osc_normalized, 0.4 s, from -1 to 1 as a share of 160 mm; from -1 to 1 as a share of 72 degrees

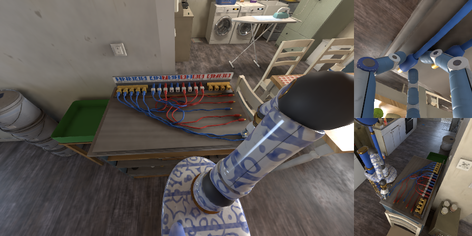R 305 -307 32, 1 -22 -97, 99 13 -2, 26, tips 0 -21 147, 19 10 145, -18 11 146. Base. Head -4 53. Camera 13 147 650, 60 -4 -80, -7 -100 0

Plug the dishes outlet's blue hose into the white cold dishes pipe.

[-0.004, 0.001, -0.014, 0.000, 0.000, 0.000, 0.67, 0.000, -0.021, 0.001, -0.017, -0.013, 0.001, -0.005, 0.001, 0.002, 0.000, 0.000, 0.000, 0.000, 0.000]
